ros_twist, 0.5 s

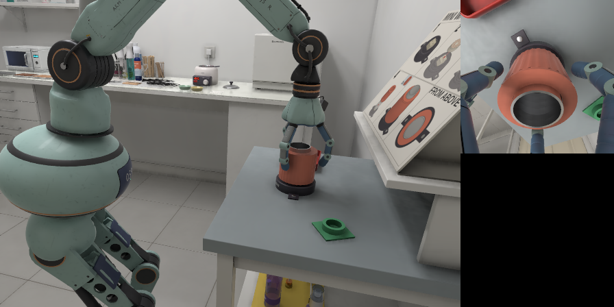R 499 -189 76, 0 0 -100, 20 -98 0, 93, tips 0 -55 146, 47 28 146, -47 28 146. Base. Camera 252 -881 356, 11 93 -36, 99 -11 3

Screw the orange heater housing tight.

twist: {linear: {x: 0.000, y: 0.000, z: 0.000}, angular: {x: -0.01, y: 0.01, z: 2.06}}
gripper: {position: 0.094}
thumb: {thumb_x: 0.000, thumb_y: 0.000, thumb_z: 0.000}
index: {index_x: 0.000, index_y: 0.000, index_z: 0.000}
middle: {middle_x: 0.000, middle_y: 0.000, middle_z: 0.000}
cmd_vel: {linear: {x: 0.000, y: 0.000}, angular: {z: 0.000}}
